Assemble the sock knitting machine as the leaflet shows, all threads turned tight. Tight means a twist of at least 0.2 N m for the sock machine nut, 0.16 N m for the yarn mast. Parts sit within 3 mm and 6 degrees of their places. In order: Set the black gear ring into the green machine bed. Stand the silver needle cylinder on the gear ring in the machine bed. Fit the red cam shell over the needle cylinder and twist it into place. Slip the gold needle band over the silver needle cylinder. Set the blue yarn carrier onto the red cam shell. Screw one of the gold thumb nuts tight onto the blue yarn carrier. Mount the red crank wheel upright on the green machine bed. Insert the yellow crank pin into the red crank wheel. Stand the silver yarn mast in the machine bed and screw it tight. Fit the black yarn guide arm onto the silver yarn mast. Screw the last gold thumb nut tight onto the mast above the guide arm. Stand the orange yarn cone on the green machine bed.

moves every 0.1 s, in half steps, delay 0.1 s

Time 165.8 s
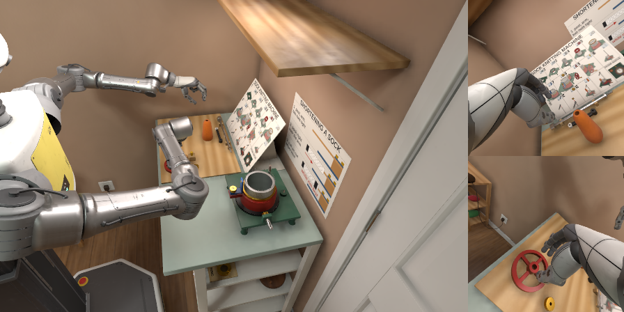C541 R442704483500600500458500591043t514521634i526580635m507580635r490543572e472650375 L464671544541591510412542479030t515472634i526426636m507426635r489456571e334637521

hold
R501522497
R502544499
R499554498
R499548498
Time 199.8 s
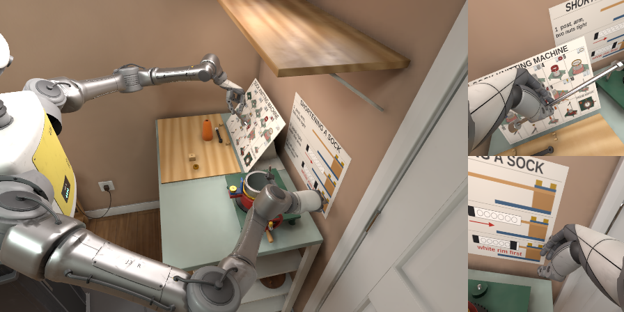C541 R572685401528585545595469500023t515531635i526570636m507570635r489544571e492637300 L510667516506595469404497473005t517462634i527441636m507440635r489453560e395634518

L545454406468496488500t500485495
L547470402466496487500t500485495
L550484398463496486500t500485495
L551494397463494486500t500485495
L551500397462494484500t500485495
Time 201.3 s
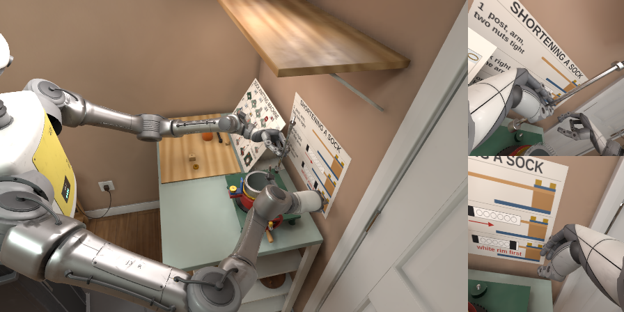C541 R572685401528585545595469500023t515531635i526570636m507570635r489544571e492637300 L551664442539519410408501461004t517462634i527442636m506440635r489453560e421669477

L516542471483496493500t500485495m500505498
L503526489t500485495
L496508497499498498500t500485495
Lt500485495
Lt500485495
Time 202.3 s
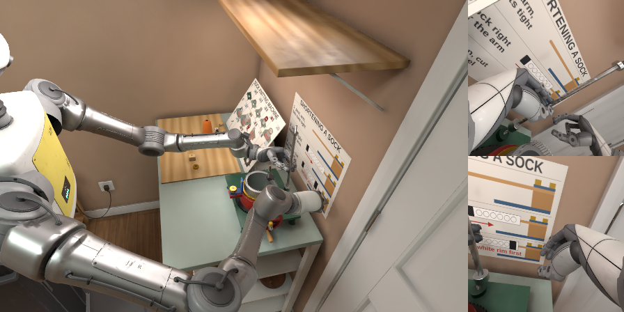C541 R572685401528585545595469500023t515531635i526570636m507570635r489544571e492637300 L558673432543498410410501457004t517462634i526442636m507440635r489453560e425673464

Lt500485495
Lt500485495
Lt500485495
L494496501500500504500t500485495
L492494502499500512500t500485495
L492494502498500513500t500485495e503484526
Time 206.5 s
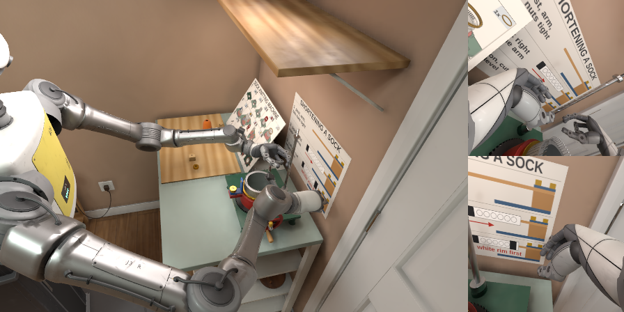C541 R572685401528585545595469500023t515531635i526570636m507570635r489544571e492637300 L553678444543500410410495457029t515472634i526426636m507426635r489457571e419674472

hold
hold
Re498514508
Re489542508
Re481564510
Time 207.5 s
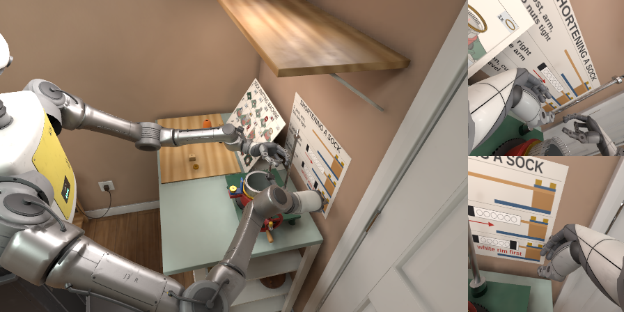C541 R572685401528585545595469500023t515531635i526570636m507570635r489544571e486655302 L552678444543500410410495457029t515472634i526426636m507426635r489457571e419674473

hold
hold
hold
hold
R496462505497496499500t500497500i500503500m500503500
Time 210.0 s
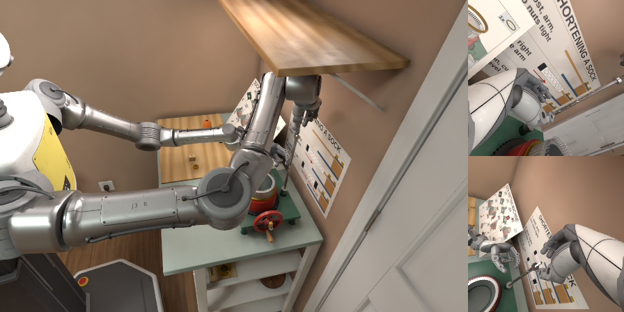C541 R558626432503600506551493586033t515526635i526575636m507575635r489544571e498605335 L552678444543500410410495457029t515472634i526426636m507426635r489457571e419674473

R498498496502500499500
hold
R497504499
R497526499
R497550499e501524497
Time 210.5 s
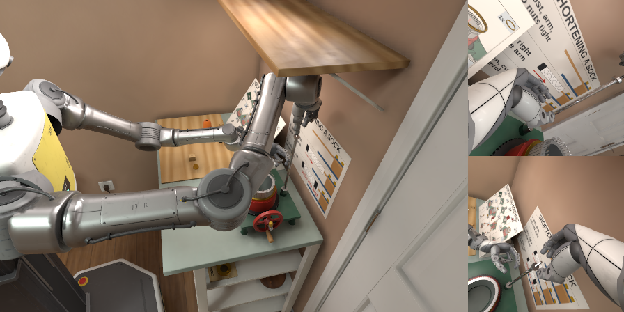C541 R558627431504600506551493586033t515526635i526575636m507575635r489544571e498605335 L552678444543500410410495457029t515472634i526426636m507426635r489457571e419674473

R497552499
R496536497
R496518497
hold
hold
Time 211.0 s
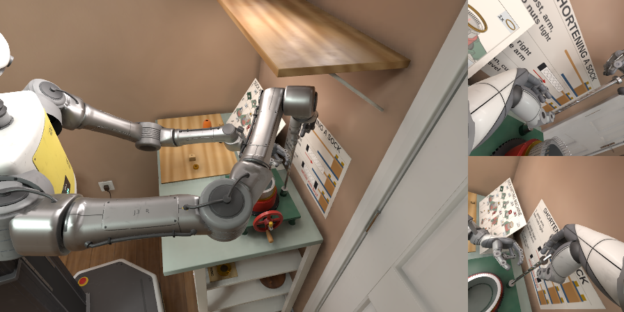C541 R558637431504600506551493586033t515526635i526575636m507575635r489544571e498610333 L552678444543500410410495457029t515472634i526426636m507426635r489457571e419674473

Rt501505500i500497500m500499500
Rt501508500i500494500m500495500
Ri500494500m500492500
Rt501506500i500494500m500495500
Ri500495500m500495500
Rt500504499i500497500m500499500
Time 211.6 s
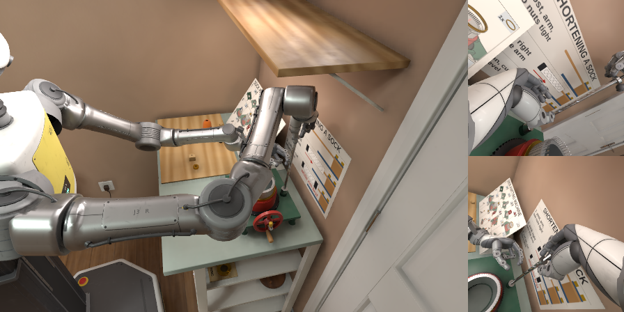C541 R558637431504600506551493586018t516534635i526568636m507568635r489544571e498610333 L552678444543500410410495457029t515472634i526426636m507426635r489457571e419674473

Rt501509497i499496498m499497498r500500498
Rt501510496i499495498m499497498r500500497
Rt501508497i499496498m500498499r500500497
Rt501510497i499495498m500498499r500500497
Rt501514496i499492498m500496499r500500497
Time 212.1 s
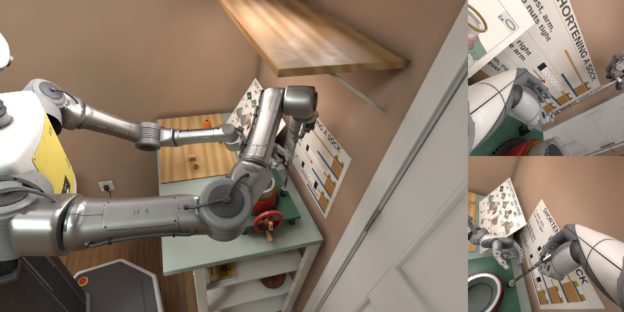C541 R558637431504600506551493586013t516537634i526567635m506565634r489544569e498610333 L552678444543500410410495457029t515472634i526426636m507426635r489457571e419674473

Rt501517494i498491497m500495498r500500497
Rt501518494i498490497m500495498r500500497
R496498500500524500500t501518494r500501497
R496498500500566500500t500511497i499493498m500499500r500501497
R495498503499600498500t501514495i499492497m500498499r500501497
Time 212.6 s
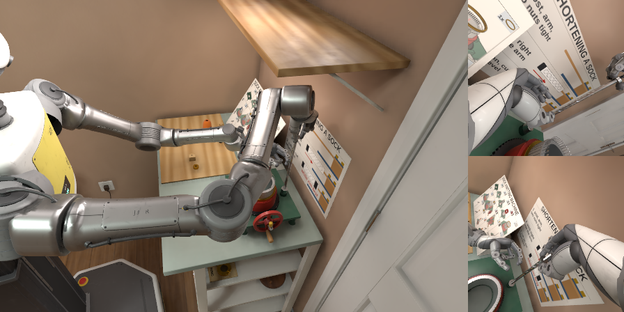C541 R558637431504600506560493579012t516537634i526566635m507563633r489544564e498610333 L552678444543500410410495457029t515472634i526426636m507426635r489457571e419674473

R496498505499614498500t501515495m500497499
R497498506499618498500t501517495i498490497m500495498r500501498
R498498505499620498500t501517495i498491498
R498498505499614498500t501517495i498492498m500497499r499502499
R500498504497596499500t501517494i499494498m500498499e447474633
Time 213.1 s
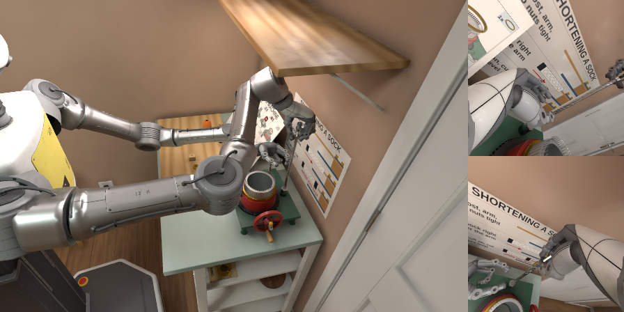C541 R558637432506600500600494493012t516536634i525564635m507562633r489546560e495610349 L552678444543500410410495457029t515472634i526426636m507426635r489457571e419674473

R499500503497582499500t501515496i499496499m500499500r500501500e436462630
R501498502496568497500t500509498i500498499m500499500e424460625
R500496500498542496500t500502500i500499500m500499500
R500498500499508498500t500500499i500501500m500500499r500499500
R498502496500470500500t500500499m500500499e531526452
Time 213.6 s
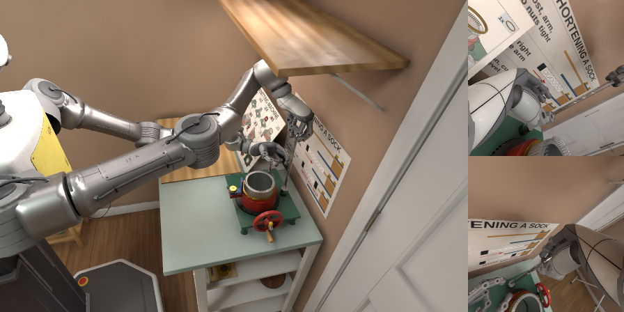C541 R558636432505600495580493441014t516534635i525564635m507564634r489547560e482602377 L552678444543500410410495457029t515472634i526426636m507426635r489457571e419674472

R496500493500444500500t500499500i500502500
R495498491502430499500t500499500i500502500m500500499e554544403
R496498493500414500500t500497500i500504500m500502500
R496500493500396500500m500503500
R496500493501384502500
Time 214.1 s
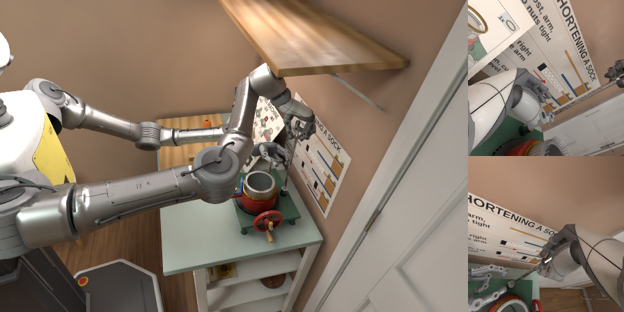C541 R558637432508600498600492494020t515531634i525568635m507566634r489546560e493609357 L552678444543500410410495457029t515472634i526426636m507426635r489457571e419674473

R498498492501380502500r500499504e523510399
R498498492503380501500m500501501r500499506
R499496494504384503500t500502500m500502502r500498511
R498496496505418502500t501506500i500496500m500498501
R498496501504460500500m500496501r500499505
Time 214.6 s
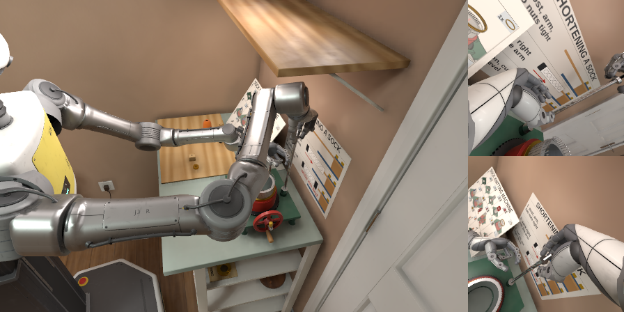C541 R558637431505600504564494576023t515530634i525569635m507569635r489544567e498611334 L552678444543500410410495457029t515472634i526426636m507426635r489457571e419674473

Rt501505500i500495500
R497498499500500500500t500505498i500498499m500498499r500500499
Rt501514495i499495498m500496497r500500497
R496498497500506500500t502518493i499493497m500494496
R497498499500538500500t501517494i499492497r500500497
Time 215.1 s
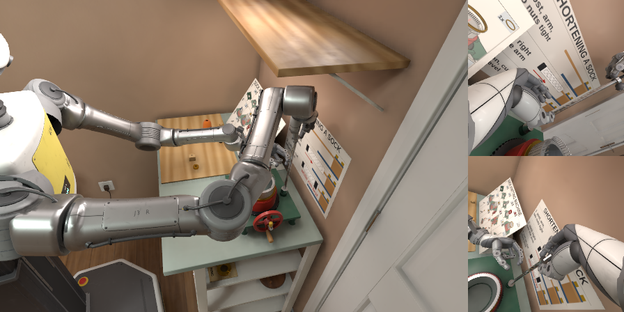C541 R558637431504600506551493586013t516536634i525566635m507564634r489544570e498611334 L552678444543500410410495457029t515472634i526426636m507426635r489457571e419674473

R496498500500582500500t502520493i498490496m499493497r500500497
R495498503500610500500t502521492i498489496r500500497
R496498505500618500500t502521492i498488496r500500497
R498496505499620498500t502521492m500494498r500501497
R500496504499620498500t501521492r500501497e462478632 Le505496497
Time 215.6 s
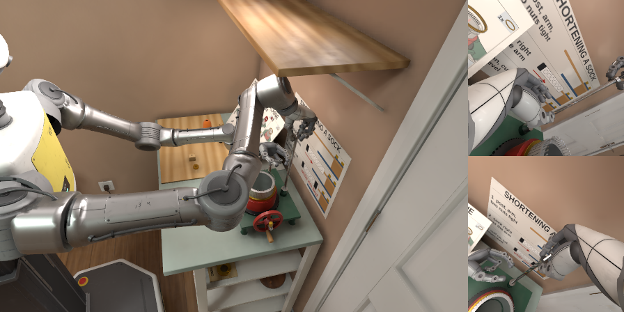C541 R557637431506600502597494525011t516537633i526566635m506562633r489544565e497612341 L552678444543500410410495457029t515472634i526426636m507426635r489457571e419674473

R500496504498606496500t501521493i498490497m500496499r500501497
R500498504496588497500t501520493i498492498m500498499r500501497e443470631
R502500504497578499500t501517494i498494498e427458635
R501498502499558498500t500509498i499497499m500499500r500501500
R500496500498530496500t500501500i501500500m500499500r500499502
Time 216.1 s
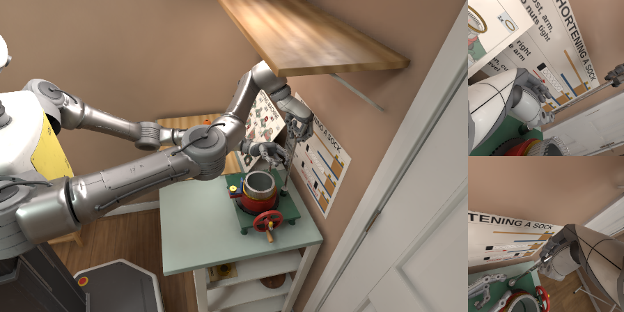C541 R557637432505600496584494446012t516536634i525565635m506562633r489545561e486605371 L552677444543500410410495457029t515472634i526426636m507426635r489457571e419674473

R501500497499492498500t500499500i501500500m500500499
R500500496500458500500i500501499m500500499e544528433
R498498492502436499500t500500499m500500499
R496496493502424499500t500500499i500503500m500501500e550544403
R494496494500406500500t500499500m500502500e544534388
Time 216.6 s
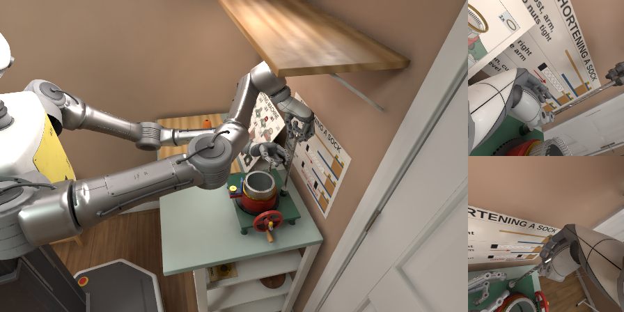C541 R558637432507600497594492468016t516533634i526566634m506564634r489544563e489607366 L552678444543500410410494457029t515472634i526426636m507426635r489457571e419674473

R496498493500390500500t500499500
R498498492501382502500
R498498492501380502500t500499500m500502500r500500501
R499498494503380501500i500501501m501503501r500499505
R500496496503394501500t500502501i499500501m501501502r500499508
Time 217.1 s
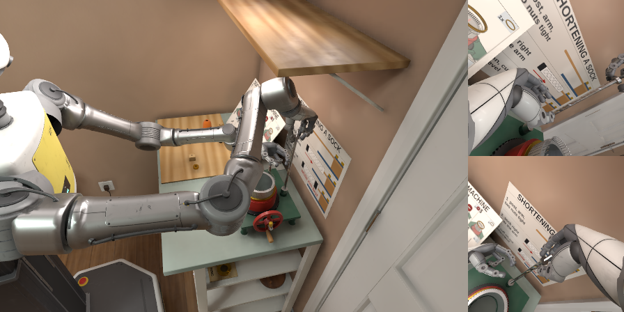C541 R558637432506600502585494551019t515532634i526568635m506566634r489544563e498613339 L552678444543500410410495457029t515472634i526426636m507426635r489457571e419674473

R499494498504434500500t501504500i499497500m501498501
R498494501t501505500i500496500m500496501r500500504
Rt501506498i500497499m500498499r500500501
R497498499501500502500t501513496i499494498m500496498r500501498
Rt501512497r500500497
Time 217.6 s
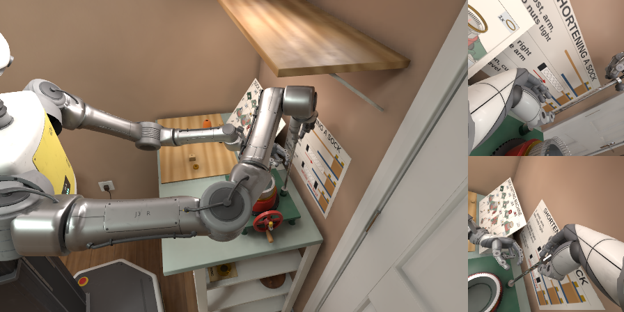C541 R558637431504600506550492586014t516535634i526566635m507565635r489543571e498613334 L552678444543500410410495457029t515472634i526426636m507426635r489457571e419674473

Rt501511497i499494498r500500497
R497496499t501514496i499492498m500496498r500500497
Rt501513496r500500497
R496496500t501513496r500500497
Rt501512496r500501497
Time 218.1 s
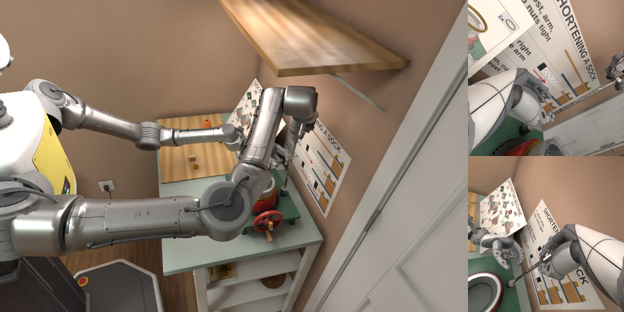C541 R558637431504600506550493586012t516537634i526566635m507564634r489544566e498613334 L552678444543500410410495457029t515472634i526426636m507426635r489457571e419674473

R496494500t501511497i498493498m500497499r500501497
Rt501510497r500501497
Rt501511497r500501497
R496496500t501512496
R496496500500534500500t501512497r500501499
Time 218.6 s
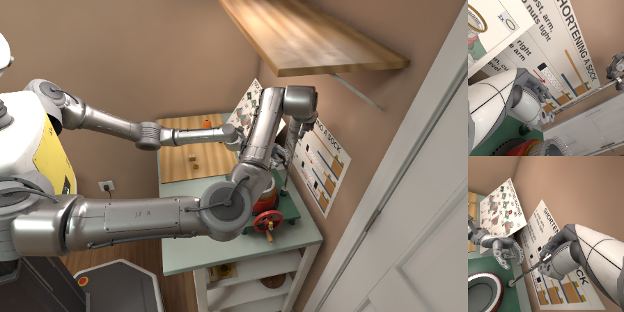C541 R558637431504600506550493586013t516536634i525566635m507564634r489545561e498613334 L552678444543500410410495457029t515472634i526426636m507426635r489457571e419674473

R494496501500580500500t500508498i499495499m500499500r500501499
R493496504499610498500t500509497i499494498
R494496506499618498500t500509497m500498499e487488577
R497498506499620498500t500510497
R498496505499620498500t501510497
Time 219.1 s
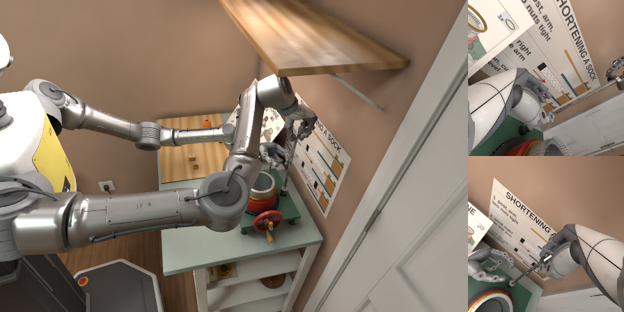C541 R557637432506600502596494527013t516535634i525565635m507564635r489546560e497613341 L552678444543500410410495457029t515472634i526426636m507426635r489457571e419674473

R497496504498606496500t501512496m499497499
R497498504496590497500t501514496e442470629
R499500503497578499500t501514496e432456627
R500496500497562499500t500508498i500497499m500498499
R499494498499534498500t500501500i500499500m501500500
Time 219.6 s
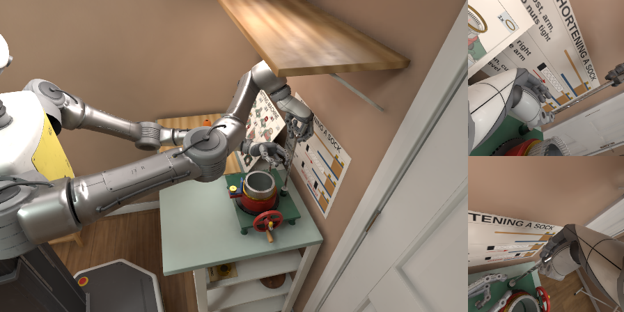C541 R558637432505600497585494448013t516536634i525564635m506564635r489546560e486606370 L552678444543500410410495457029t515472634i526426636m507426635r489457571e419674473

R496498497499500498500t500499500i500501500m501500500
R497500495499464498500t500498500m501500499
R497500490499440498500i500502500m500499499
R495498491500426500500t500498500i500502500m500500499
R496498493501410502500t500497500i500503500m500502500
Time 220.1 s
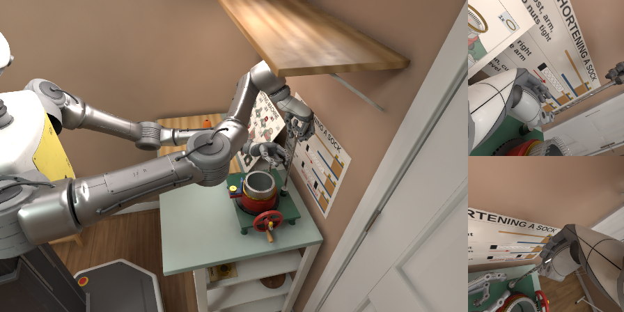C541 R558637433507600497594492466017t516533634i525566635m507567635r489546560e488606367 L552678444543500410410495457029t515472634i526426636m507426635r489457571e419674473

R496498493501392502500
R497500490501382502500i500502500r500500501
R499498489503380501500i500502500m500501500r500498505
R501498493503382501500m500501500r500497507
R502498495503390501500t500502500i500500501m500499500r500498510
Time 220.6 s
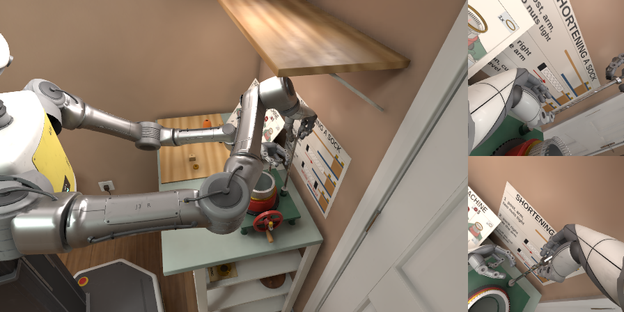C541 R557637432506600503582493557022t515531634i525569635m507569635r489545563e498612339 L552678444543500410410495457029t515472634i526426636m507426635r489457571e419674473

R501496497503426501500t501505500i500497500m500496500r500499507
Ri500496500
Rt500502500i500498500m500499500
Rt500507498i500497499m500498499r500500499
Rt501516495i499493498m499495498r500500497
R497498499500508500500t502523491i498489496m499491496
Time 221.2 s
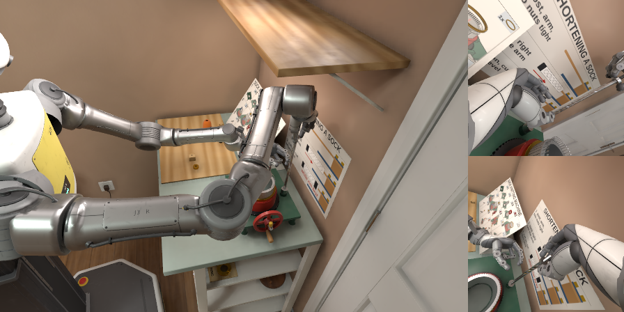C541 R558636432504600506551493586016t516534634i525566635m507566635r489543571e498611334 L552678444543500410410495457029t515472634i526426636m507426635r489457571e419674473

R496498500500546500500t502521492r500500497
R494498501500588500500t502521492i498489496m500492497r500500497e498498522
R495498503500614500500t501520493i498488496m500493497r500500497
R496498505499620498500t501520493r500500497
R498498505499620498500t501519493m500494497r500501497
